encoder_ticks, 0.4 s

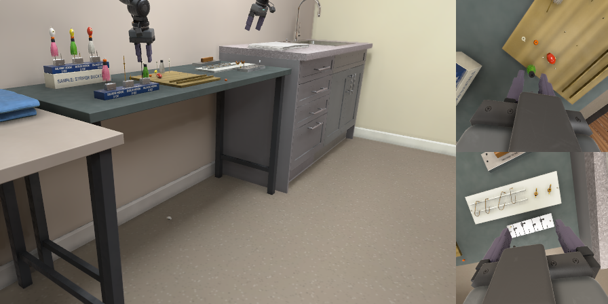R joints 35 92 -99 119 -6 -27 93, 257 -450 1043, 34 0 -94, 0 -100 0, 94. L joints 5 47 -44 92 -46 -35 34, 327 265 918, 10 -18 -98, -84 -54 1, 33. Torso joints 720. Base. Camera -908 1319 1099, 56 -75 -35, -80 -60 3
2444,3097,921,3402,1975,1743,3103,94,2099,2578,1552,3099,1529,1650,2435,33,720,0,0,2048

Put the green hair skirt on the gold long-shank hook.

2444,3097,920,3402,1976,1743,3103,94,2100,2554,1538,3050,1571,1665,2395,33,720,0,0,2048
